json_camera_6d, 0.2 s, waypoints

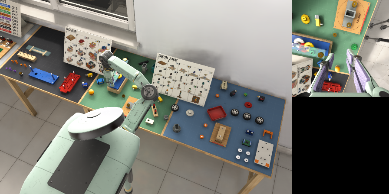R -236 -105 1859, 3 57 82, -18 81 -56, 36. Base. Camera 1669, -3 -57 -82
{"arm": {"position": [-0.236, -0.105, 1.859], "rotation": [0.983, 0.134, -0.129, -0.183, 0.808, -0.560], "gripper": 0.036}, "base": [0.000, 0.000, 0.000]}

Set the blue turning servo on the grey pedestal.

{"arm": {"position": [-0.237, -0.104, 1.860], "rotation": [0.983, 0.137, -0.125, -0.184, 0.806, -0.562], "gripper": 0.036}, "base": [0.000, 0.019, 0.001]}
